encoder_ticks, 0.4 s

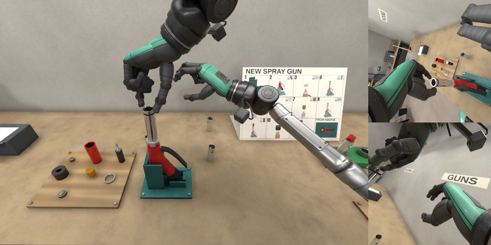R joints 65 35 -44 91 123 -26 -59, 648 3 1011, 42 76 -49, 25 43 87, 45, tips 15 17 124, 23 77 125, 6 77 125, -10 40 66, -22 39 59. L joints 148 6 -120 79 110 -111 104, 509 77 1035, -29 19 -94, -55 -84 0, 15, tips 15 -26 125, 15 -68 126, 7 -43 72, -10 -41 64, -22 -40 59. Torso joints 155. Base. Head 0 22. Camera 201 0 1209, 81 0 -59, 0 -100 0
2793,2442,1553,3084,3444,1757,1377,45,15,17,124,23,77,125,6,77,125,-10,40,66,-22,39,59,3734,2113,680,2949,3301,784,3229,15,15,-26,125,15,-68,126,7,-43,72,-10,-41,64,-22,-40,59,155,0,0,2048,2048,2301

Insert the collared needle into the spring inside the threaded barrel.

2793,2441,1553,3083,3444,1757,1377,46,15,17,124,24,77,125,6,77,125,-10,40,66,-21,39,60,3738,2112,684,2940,3301,776,3221,15,16,-25,125,15,-68,125,7,-43,73,-10,-40,65,-21,-39,60,155,0,0,2048,2048,2301
